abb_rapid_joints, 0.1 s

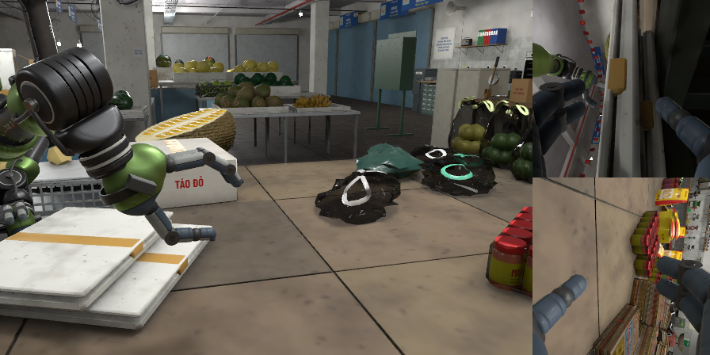R joints 54 2 105 22 -97 -62, 477 -501 198, 88 20 -44, 42 10 90, 65, tips 0 -41 145, 12 40 147, -12 40 147. L joints -104 -22 82 -72 -32 83, 119 -162 51, 30 -95 9, 17 -4 -98, 65, tips 0 41 145, 12 -40 147, -12 -40 147. Torso joints 622. Camera 416 -1054 380, 22 94 -25, 97 -23 0
T_ROB_R: MoveAbsJ [53.9,2.4,105.4,22.2,-96.9,-62.1], vmax, fine, tool0;
T_ROB_R: g_MoveTo 64.5;
T_ROB_R: Set_thumb [0.0,-41.4,145.3];
T_ROB_R: Set_index [11.5,40.3,146.7];
T_ROB_R: Set_middle [-11.5,40.3,146.7];
T_ROB_L: MoveAbsJ [-103.7,-22.1,82.4,-72.3,-32.3,82.7], vmax, fine, tool0;
T_ROB_L: g_MoveTo 64.5;
T_ROB_L: Set_thumb [0.0,41.1,145.4];
T_ROB_L: Set_index [11.5,-40.5,146.6];
T_ROB_L: Set_middle [-11.5,-40.5,146.6];
Set_torso [621.5];

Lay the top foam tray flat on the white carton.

T_ROB_R: MoveAbsJ [47.9,8.5,101.1,21.3,-94.8,-53.7], vmax, fine, tool0;
T_ROB_R: g_MoveTo 64.8;
T_ROB_R: Set_thumb [0.0,-40.7,145.6];
T_ROB_R: Set_index [11.5,40.6,146.8];
T_ROB_R: Set_middle [-11.5,40.6,146.8];
T_ROB_L: MoveAbsJ [-104.0,-20.2,79.3,-78.7,-32.3,88.5], vmax, fine, tool0;
T_ROB_L: g_MoveTo 65.1;
T_ROB_L: Set_thumb [0.0,41.4,145.4];
T_ROB_L: Set_index [11.5,-40.0,147.0];
T_ROB_L: Set_middle [-11.5,-40.0,147.0];
